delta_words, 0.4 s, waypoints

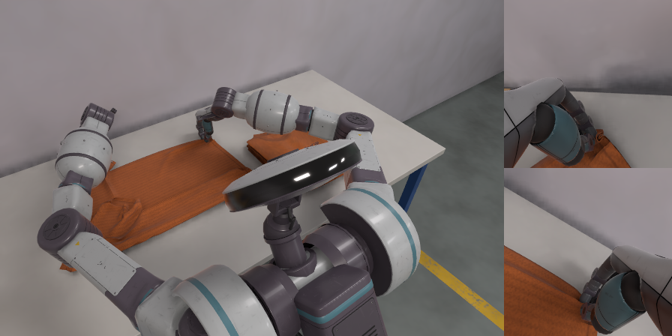R -139 972 1283, -1 100 0, -51 0 86, 0, tips 23 53 150, 30 71 154, 6 68 152. L -567 972 1108, 2 100 0, 99 -1 -17, 0, tips 22 -55 149, 30 -67 153, 6 -68 153. Base. Camera 1792, 3 66 75, 100 -4 0

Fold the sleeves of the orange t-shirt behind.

R right 2 up 8 near 2 tipaway 2 ccw 1 tipleft 1t501515494i499485494m500496498 L right 1 up 30 near 6 cw 5 tipleft 2t502486494i499513495m501505498 B500500500
